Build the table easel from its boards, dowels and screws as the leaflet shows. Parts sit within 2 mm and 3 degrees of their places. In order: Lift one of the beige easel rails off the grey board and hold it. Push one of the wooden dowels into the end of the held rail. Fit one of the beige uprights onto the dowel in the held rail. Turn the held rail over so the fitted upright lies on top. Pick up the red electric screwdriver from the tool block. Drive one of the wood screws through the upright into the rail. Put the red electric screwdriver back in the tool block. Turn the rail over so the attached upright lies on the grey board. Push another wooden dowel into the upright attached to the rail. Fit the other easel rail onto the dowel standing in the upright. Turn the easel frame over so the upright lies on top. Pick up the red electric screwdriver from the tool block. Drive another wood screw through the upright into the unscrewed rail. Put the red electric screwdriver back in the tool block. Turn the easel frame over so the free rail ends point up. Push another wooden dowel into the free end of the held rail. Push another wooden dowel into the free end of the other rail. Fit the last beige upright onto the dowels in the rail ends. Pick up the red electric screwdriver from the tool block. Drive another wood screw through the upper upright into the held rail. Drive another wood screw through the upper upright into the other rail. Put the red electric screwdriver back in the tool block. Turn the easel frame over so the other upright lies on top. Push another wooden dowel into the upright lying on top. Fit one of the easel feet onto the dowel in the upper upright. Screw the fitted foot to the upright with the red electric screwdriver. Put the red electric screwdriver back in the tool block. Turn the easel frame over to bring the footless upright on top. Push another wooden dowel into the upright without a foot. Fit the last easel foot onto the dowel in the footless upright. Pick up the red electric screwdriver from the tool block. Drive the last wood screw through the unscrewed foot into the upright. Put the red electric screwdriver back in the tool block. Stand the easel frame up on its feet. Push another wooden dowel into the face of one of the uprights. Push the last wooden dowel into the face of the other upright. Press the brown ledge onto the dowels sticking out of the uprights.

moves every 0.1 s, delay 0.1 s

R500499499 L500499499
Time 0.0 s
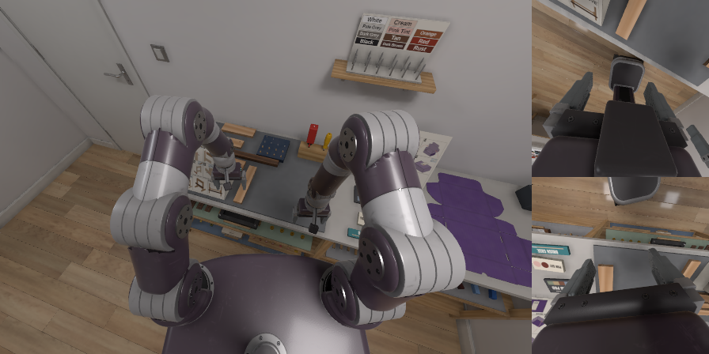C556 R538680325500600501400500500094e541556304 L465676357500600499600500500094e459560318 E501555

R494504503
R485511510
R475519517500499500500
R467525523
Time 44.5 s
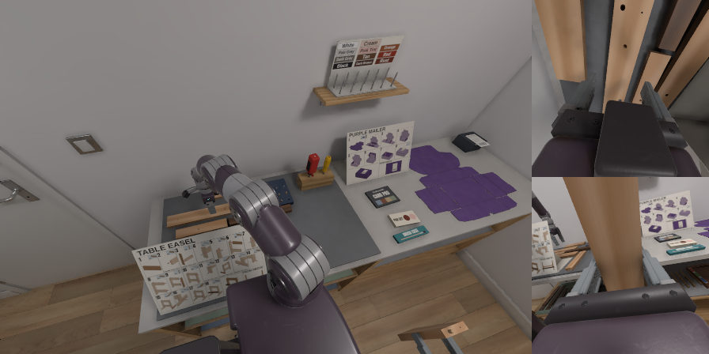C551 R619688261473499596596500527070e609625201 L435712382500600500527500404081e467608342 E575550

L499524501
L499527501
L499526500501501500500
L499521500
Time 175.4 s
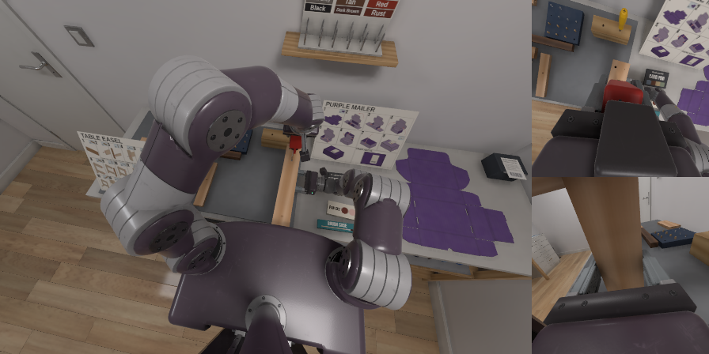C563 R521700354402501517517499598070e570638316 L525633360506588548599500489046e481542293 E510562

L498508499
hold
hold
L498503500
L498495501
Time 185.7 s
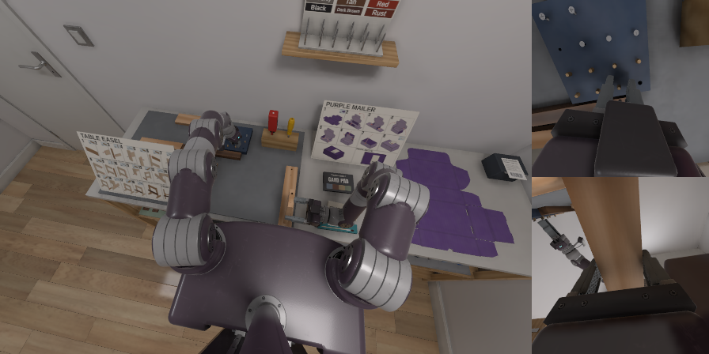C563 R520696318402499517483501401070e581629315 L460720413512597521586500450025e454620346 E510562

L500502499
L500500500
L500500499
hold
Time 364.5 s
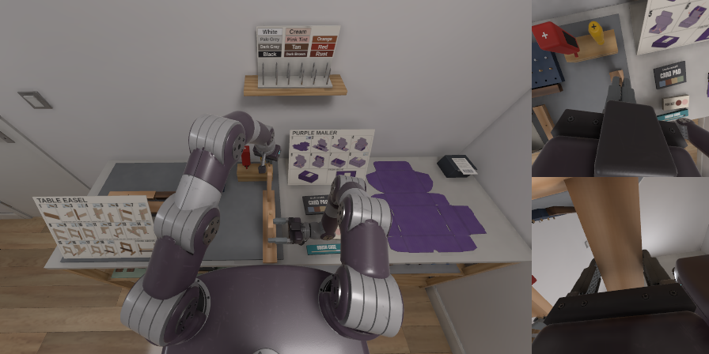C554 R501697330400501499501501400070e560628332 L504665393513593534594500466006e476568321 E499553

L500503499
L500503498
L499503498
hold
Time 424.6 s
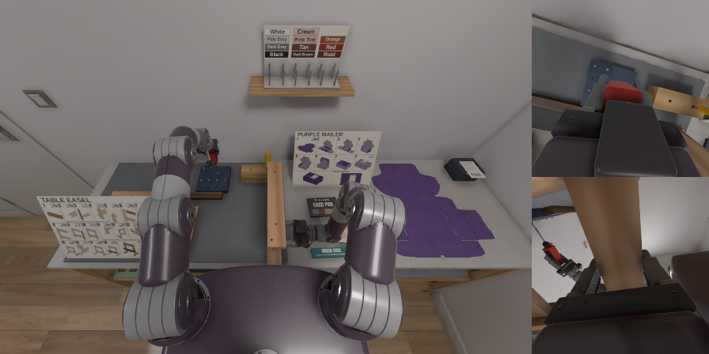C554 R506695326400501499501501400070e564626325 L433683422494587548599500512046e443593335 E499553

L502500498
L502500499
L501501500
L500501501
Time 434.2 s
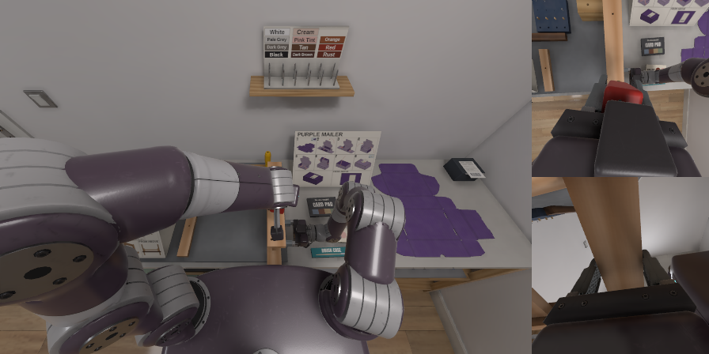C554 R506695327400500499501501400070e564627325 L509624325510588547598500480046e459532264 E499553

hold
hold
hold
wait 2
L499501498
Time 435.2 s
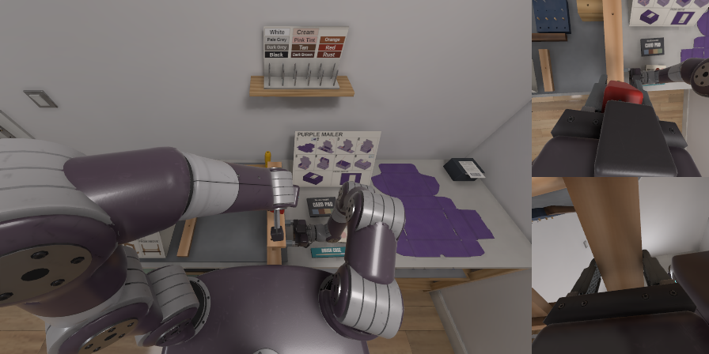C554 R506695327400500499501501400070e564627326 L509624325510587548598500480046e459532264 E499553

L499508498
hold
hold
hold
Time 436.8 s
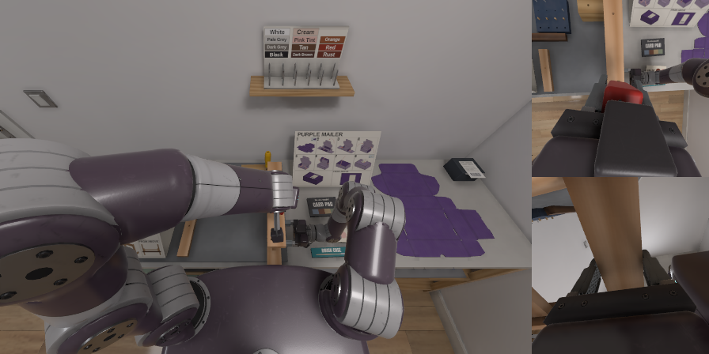C554 R506695327400501499501501400070e564626325 L509626325510587548598500481046e459533264 E499553

L500508497
hold
hold
L499508498
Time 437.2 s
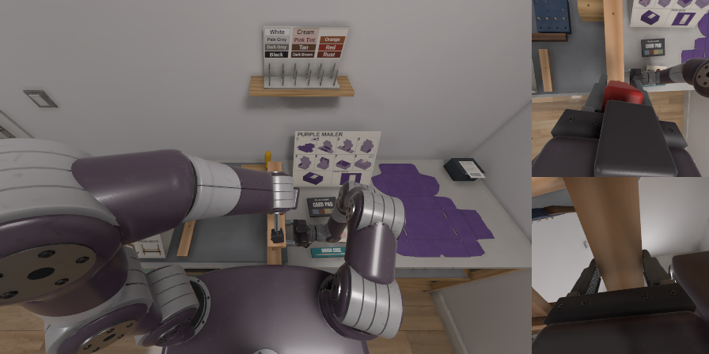C554 R506695327400501499501501400070e564626325 L509626325509587549598500481046e459533264 E499553

hold
L499508497
hold
hold
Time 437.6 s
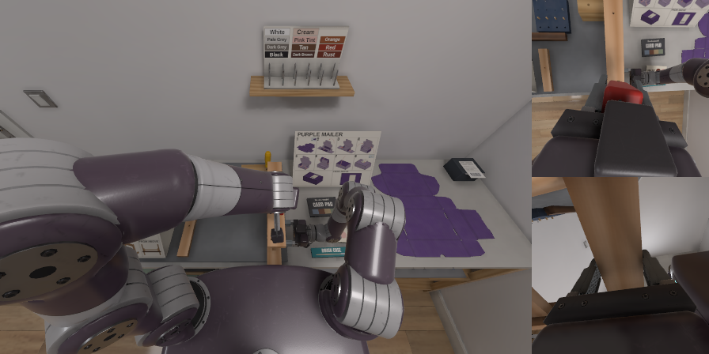C554 R506695327400501499501501400070e564626325 L509626325510587549598500481046e459533264 E499553

L500508498
hold
L499508497
L499508497
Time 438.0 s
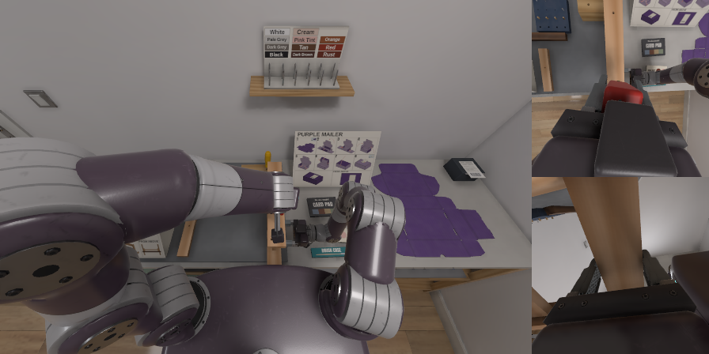C554 R506695327400501499501501400070e564626325 L509626325509587548598500481046e460533264 E499553

hold
hold
L499508497
hold
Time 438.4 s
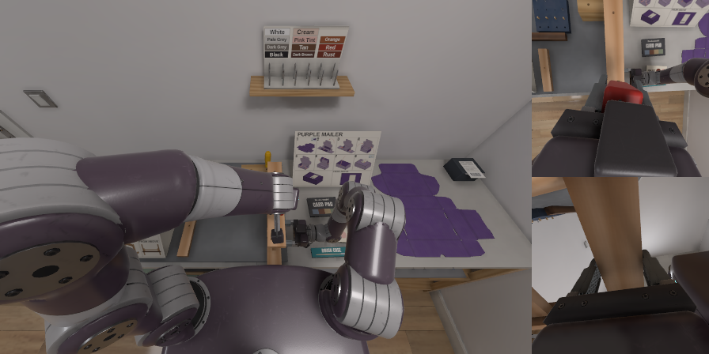C554 R506695327400501499501501400070e564626325 L509627325509587548598500481046e460533264 E499553

L500508498
L500509498
hold
L499508497
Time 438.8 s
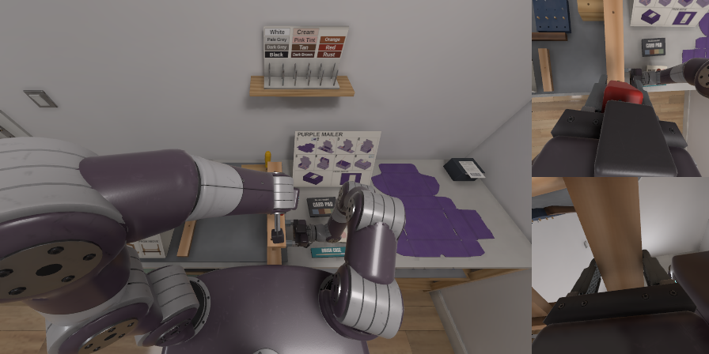C554 R506695327400501499501501400070e564626325 L509627325509587548598500481046e460533265 E499553

hold
hold
hold
L499508498
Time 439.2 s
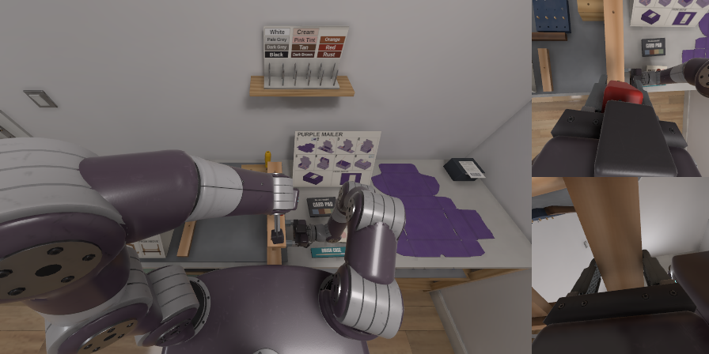C554 R506695327400501499501501400070e564626325 L509627325509587548598500481046e460533265 E499553

hold
L499509497
hold
hold
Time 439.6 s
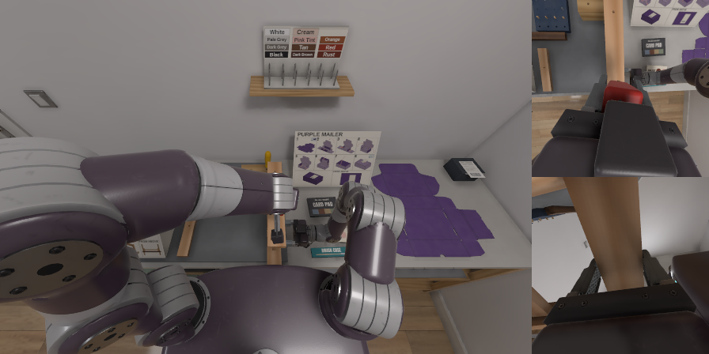C554 R506695327400501499501501400070e564626325 L509627325509587549598500481046e460533265 E499553

L500508498
hold
hold
L499508497
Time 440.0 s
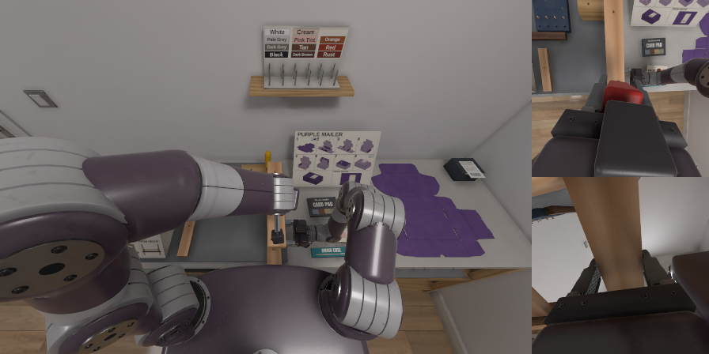C554 R506695327400501499501501400070e564626325 L509627325509587548598500481046e460533265 E499553

hold
hold
L500509498
hold
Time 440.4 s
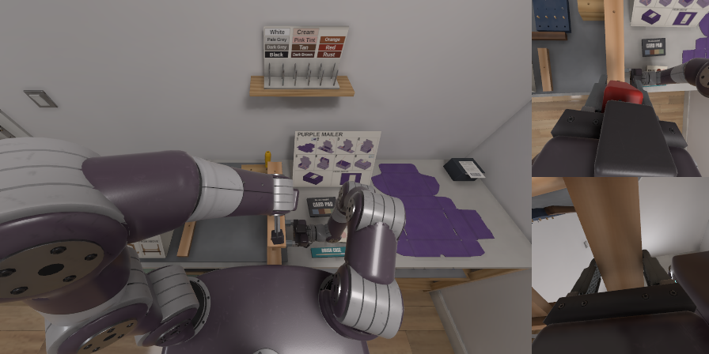C554 R506695327400501499501501400070e564626325 L509627325509587548598500482046e460533265 E499553

hold
L499508498
hold
hold
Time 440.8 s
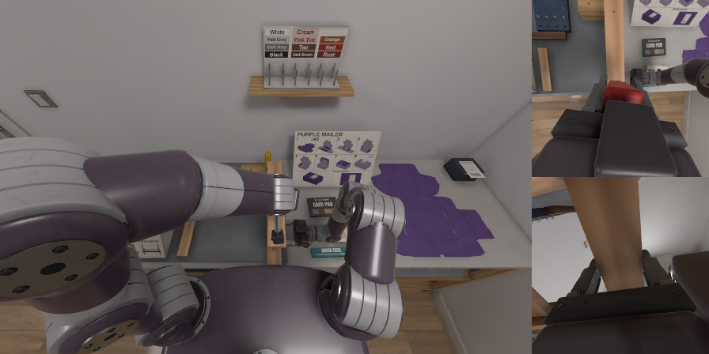C554 R506695327400501499501501400070e564626325 L509627325509587548598500482046e460533265 E499553

hold
hold
hold
hold
hold
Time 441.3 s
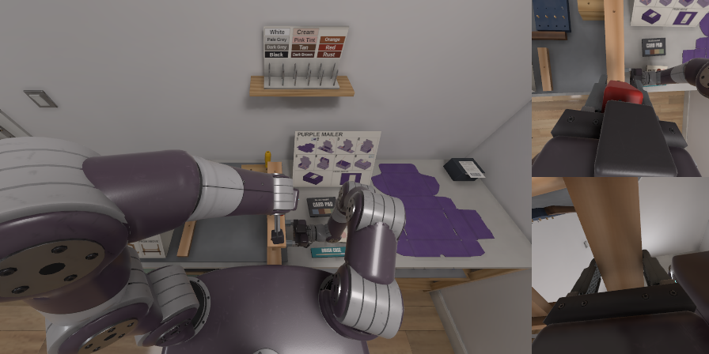C554 R506695327400501499501501400070e564626325 L509627325509587548598500482046e460533265 E499553

hold
L500508498
hold
hold
hold
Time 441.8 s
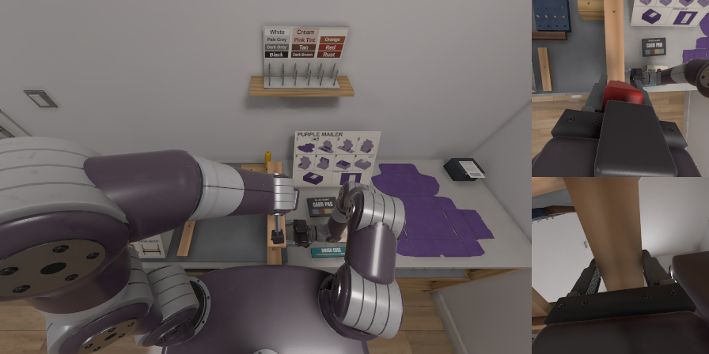C554 R506695327400501499501501400070e564626325 L509627325509587548598500482046e460533265 E499553

hold
hold
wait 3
L499505498
L499500499
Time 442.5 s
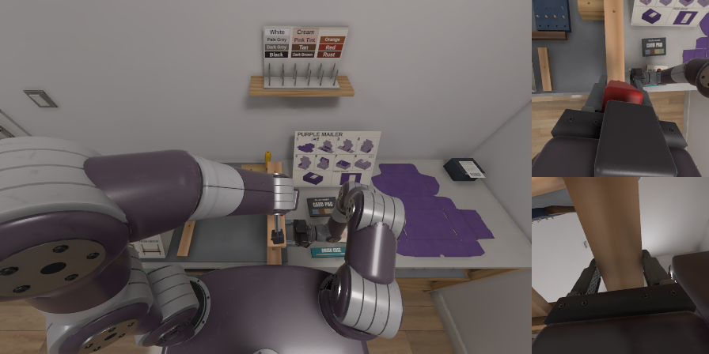C554 R506695327400501499501501400070e564626325 L509627325509587548598500482046e460533265 E499553

L500492500
L500484500
L499480499
L499480498
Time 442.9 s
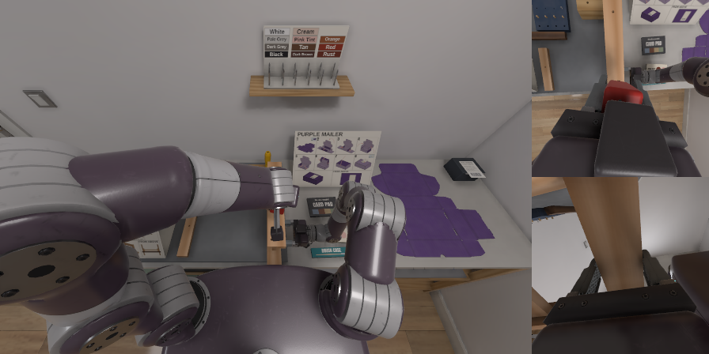C554 R506695327400501499501501400070e564626325 L509623325510588546598499480046e457532263 E499553

L499487499
L500493500
L499496499
L499498498
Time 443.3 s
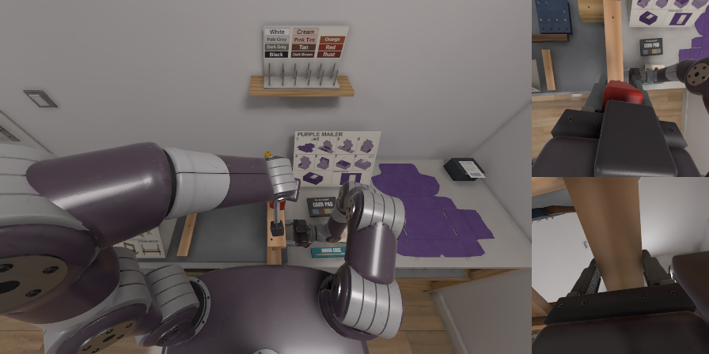C554 R506695327400501499501501400070e564626325 L509619326510588546598499480046e456532262 E499553

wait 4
L499499499
hold
hold
L499499498
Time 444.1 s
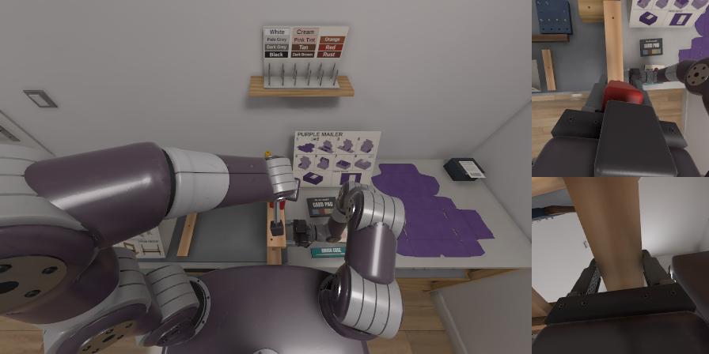C554 R506695327400501499501501400070e564626325 L509619325510588547598499480046e456532262 E499553

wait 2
L492499510500499500500
L483499523500498500500
L476498534500498500500
L472498540501497501500
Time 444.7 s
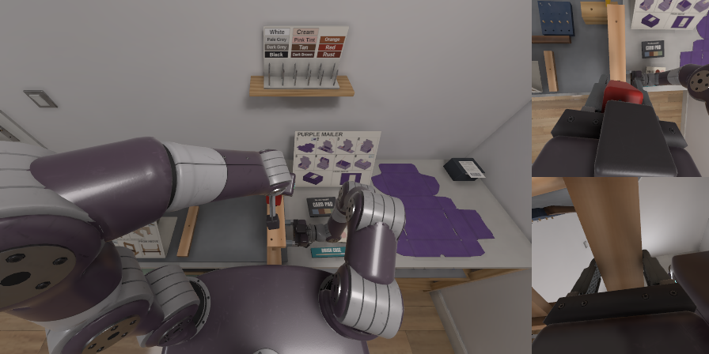C554 R506695327400501499501501400070e564626325 L504619333509588546598499482046e457532264 E499553

L470498543501497501500
L469498543501497500500
L469497544501497500500
L470498543501497501500
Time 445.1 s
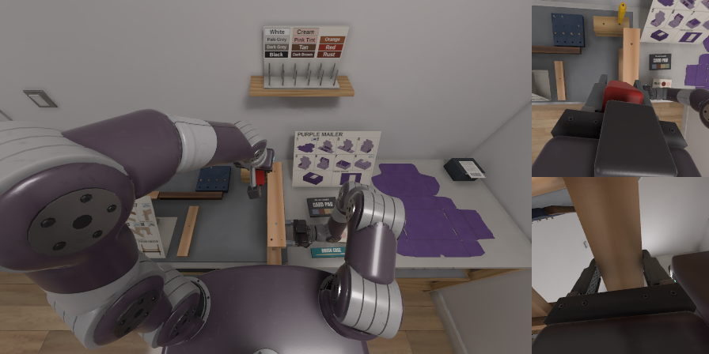C554 R506695327400501499501501400070e564626325 L491619352508588546599499486046e459533273 E499553

L470501543501497501500
L470506543501497501500
L470512542501497501500
L472518540501497500500
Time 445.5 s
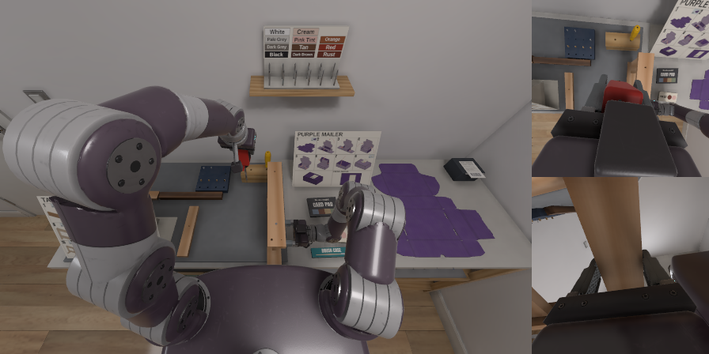C554 R506695327400501499501501400070e564626325 L478622371505588547599500490046e459537287 E499553

L474525538501497500500
L476529535501497501500
L477532533501497500500
L477533531501497500500
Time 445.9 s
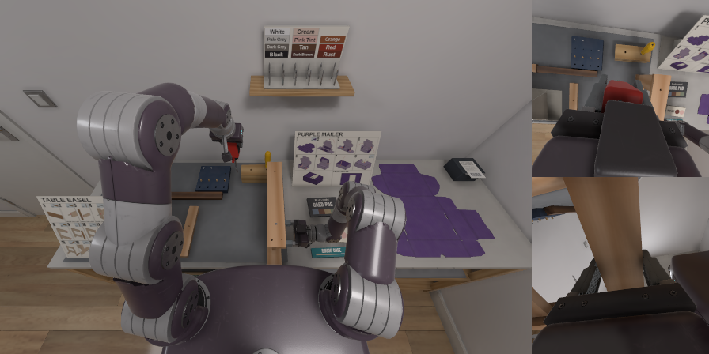C554 R506695326400501499501501400070e564626325 L467634388503588547600500494046e457546304 E499553

L477534532501497500500
L477533532501497501500
L478533532501497501500
L478534532501497500500
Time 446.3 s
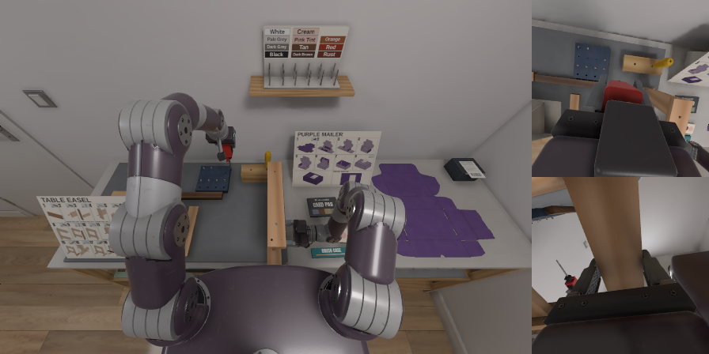C554 R506695326400501499501501400070e564626325 L457650402500588547600500499046e454561319 E499553

L477533532501497500500
L477533532501497500500
L480533529501497500500
L483533524
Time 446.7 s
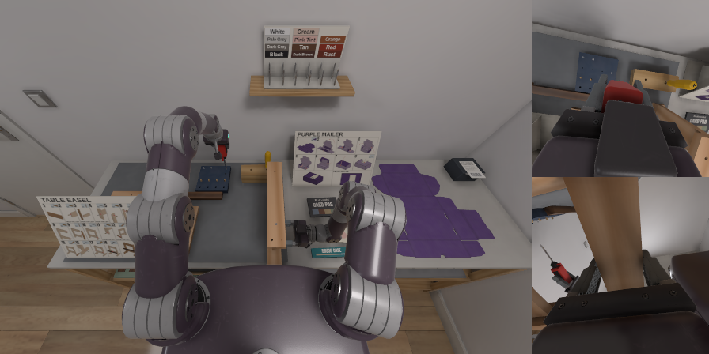C554 R506695326400501499501501400070e564626325 L448666417499588547600500503046e449580331 E499553

L490527514501499501500
L497518504
L500509499
L500504498
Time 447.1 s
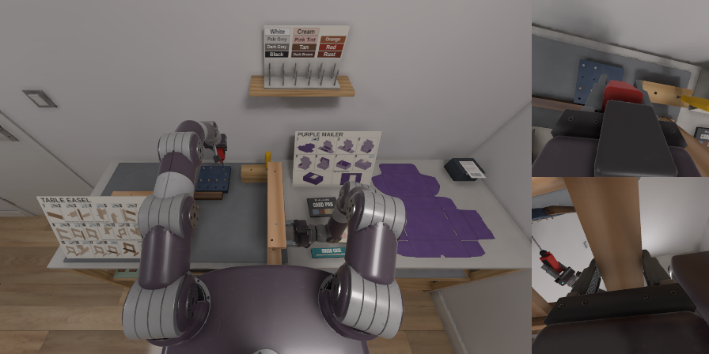C554 R506695326400501499501501400070e564626324 L444677422497588547600500505046e448590335 E499553

hold
hold
hold
hold
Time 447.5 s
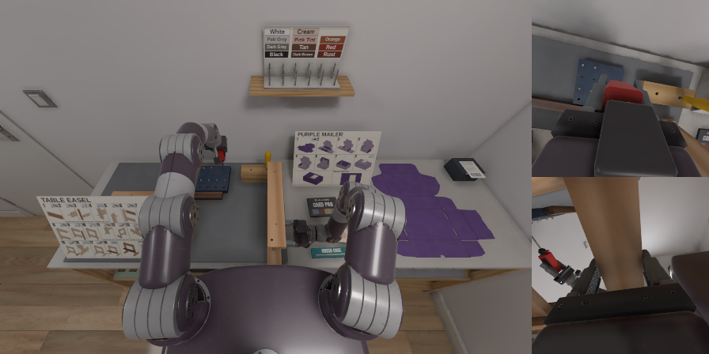C554 R506695326400501499501501400070e564626325 L444678422497588547600500505046e448590335 E499553

hold
hold
L501497498
hold
hold
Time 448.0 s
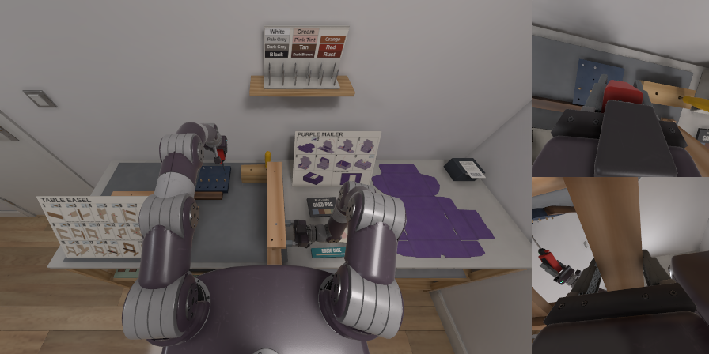C554 R506695326400501499501501400070e564626325 L444678422497588547600500505046e448590335 E499553

hold
hold
hold
hold
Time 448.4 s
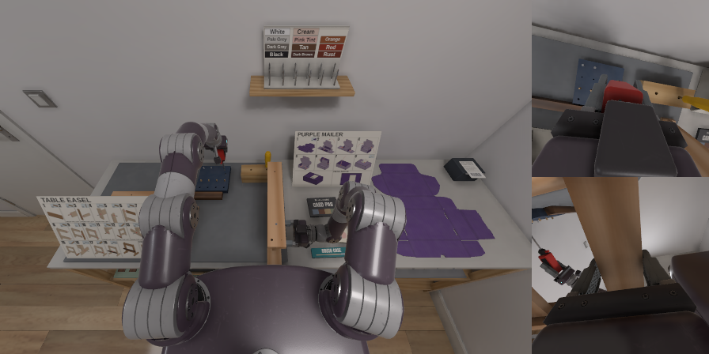C554 R506695326400501499501501400070e564626325 L444678422497588547600500505046e448590335 E499553

hold
hold
L499500499
L499502499
L500503499
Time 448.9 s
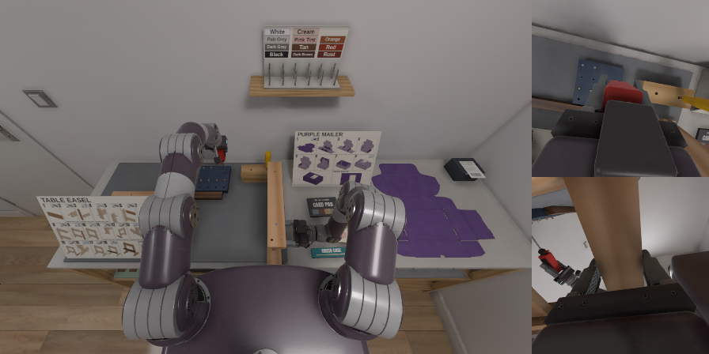C554 R506695326400501499501501400070e564626325 L444679422497588547600500505046e448591335 E499553

L500503499500500499500
L500503499
L499502498
L499500498
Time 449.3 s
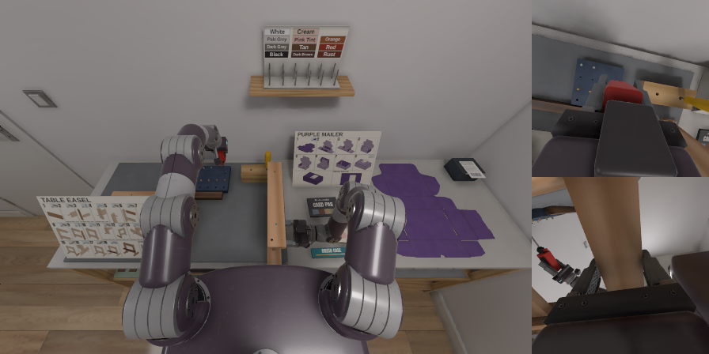C554 R506695326400501499501501400070e564626325 L444681422498588547600500505046e448593335 E499553

L500499498
hold
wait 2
L500498499
hold
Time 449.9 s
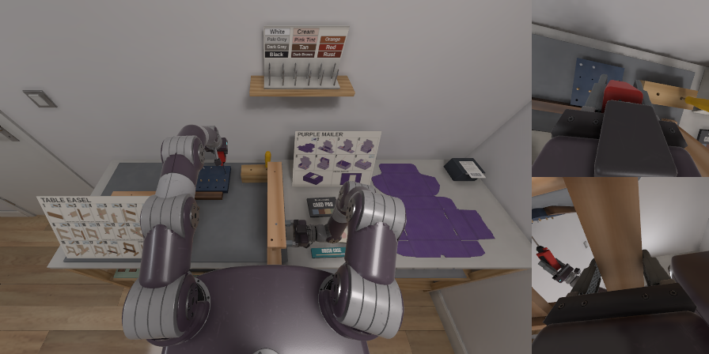C554 R506695326400501499501501400070e564626325 L444681422498588547600500505046e448593335 E499553

L500499499501500501500
L500500499
hold
L500500498
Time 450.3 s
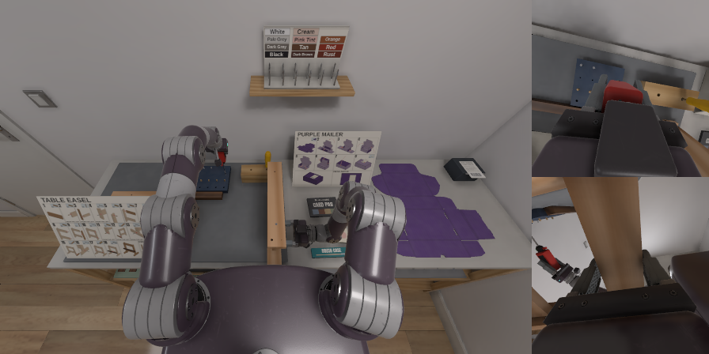C554 R506695326400501499501501400070e564626325 L444682422497588548600500505046e448593335 E499553

hold
L499500499
L499500499
L500498499
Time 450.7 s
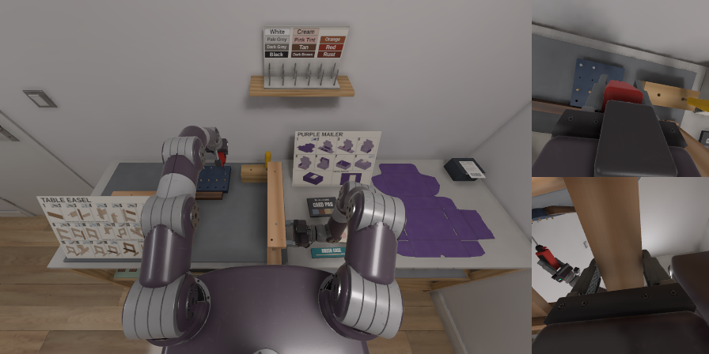C554 R506695326400501499501501400070e564626325 L444682422497588547600500505046e448594336 E499553

L500498499
hold
hold
hold
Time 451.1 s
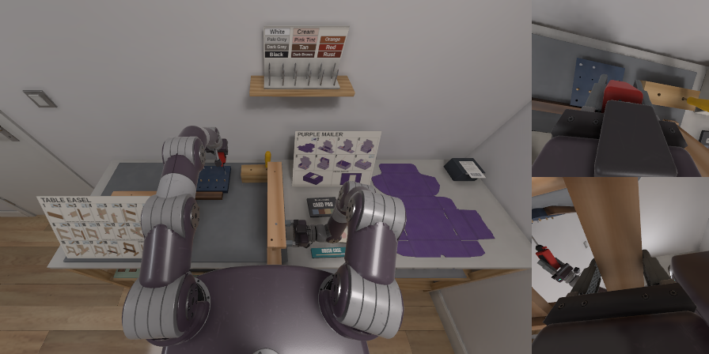C554 R506695326400501499501501400070e564626325 L444682422497588547600500505046e448594336 E499553

hold
hold
L499498499
L498499499
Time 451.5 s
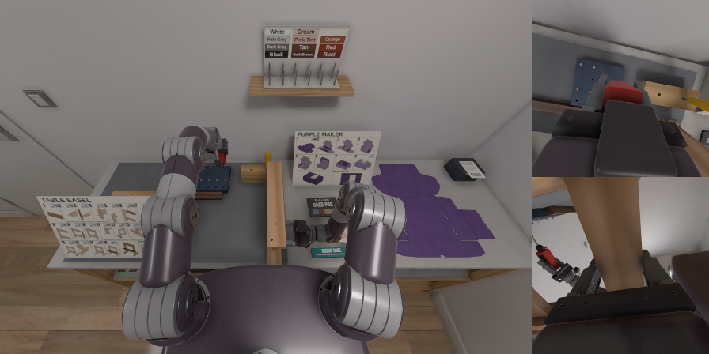C554 R506695326400501499501501400070e564626325 L444682422497588547600500505046e448594336 E499553

L499500499
L499500498
L500500497
L501500498
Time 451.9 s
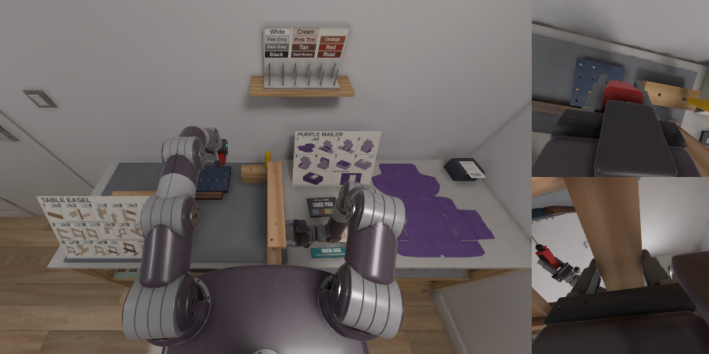C554 R506695326400501499501501400070e564626325 L444683422497588548600500505046e448593336 E499553

L502500499
L502501500
L501501501
L500500501
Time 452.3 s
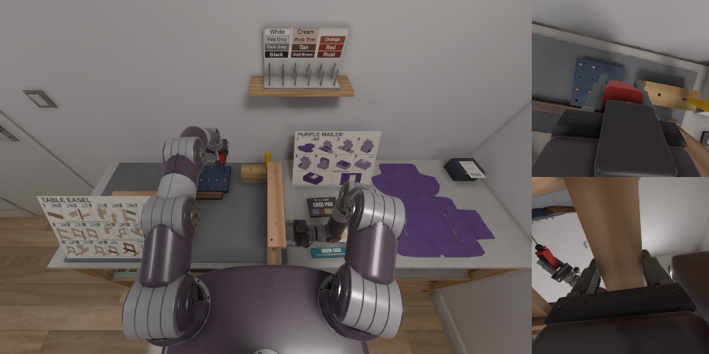C554 R506695326400501499501501400070e564626325 L444683422497588547600501505046e448594336 E499553

L499500501
L497500501
L497500500
L498500498
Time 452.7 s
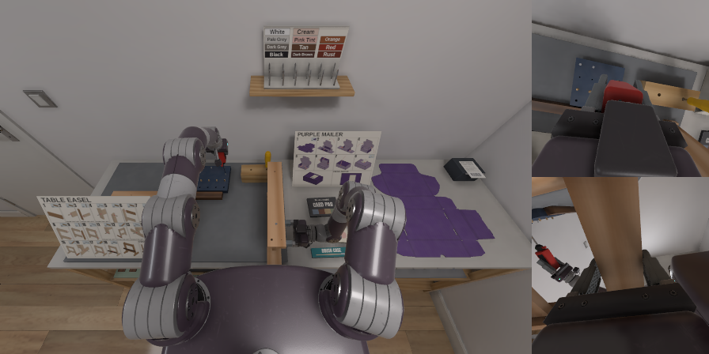C554 R506695327400501499501501400070e564626325 L444683423498588547600500505046e448595336 E499553

hold
L500500498
hold
L500500500
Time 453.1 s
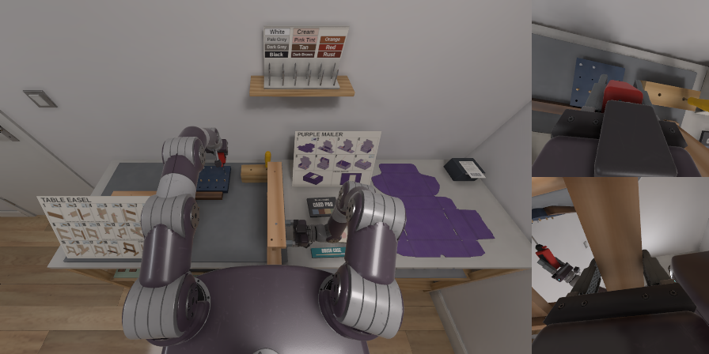C554 R506695326400501499501501400070e564626325 L444683422497588548600500505046e448594336 E499553

L500500500
hold
hold
hold
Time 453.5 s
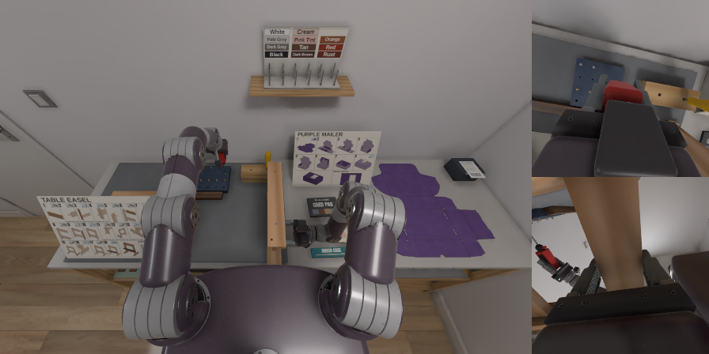C554 R506695326400501499501501400070e564626325 L444683422497588547600500505046e448594336 E499553

hold
hold
L500499499
L500497499
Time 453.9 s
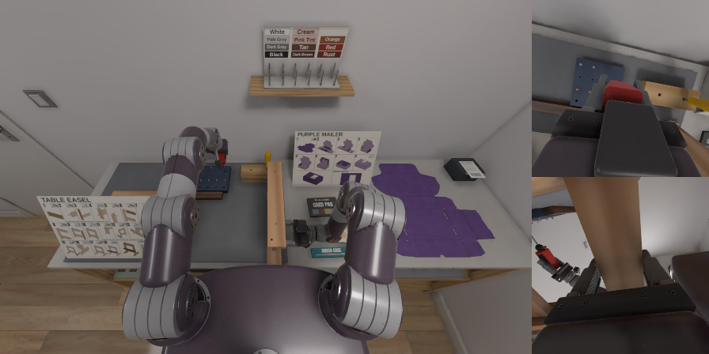C554 R506695326400501499501501400070e564626325 L444683422497588548600501505046e448594336 E499553

L500492499
L500487499
L500484499
L500486498
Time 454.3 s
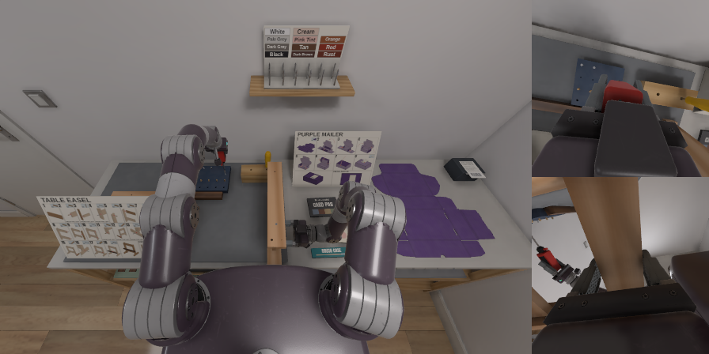C554 R506695326400501499501501400070e564626325 L444679422497588548600500505046e448591335 E499553

L500488499
L500491499
L499493499
hold
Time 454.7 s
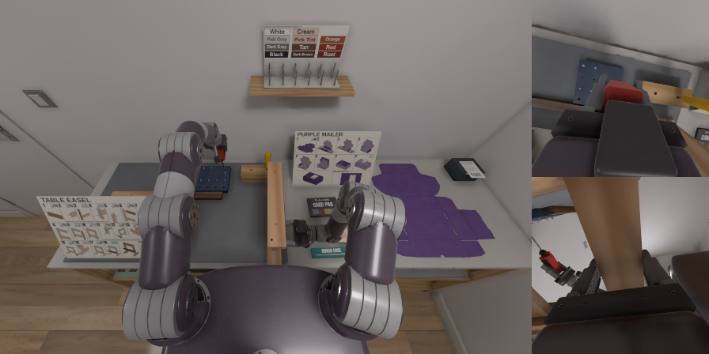C554 R506695326400501499501501400070e564626325 L444676422497588548600500505046e448589334 E499553

L500497498
hold
hold
hold
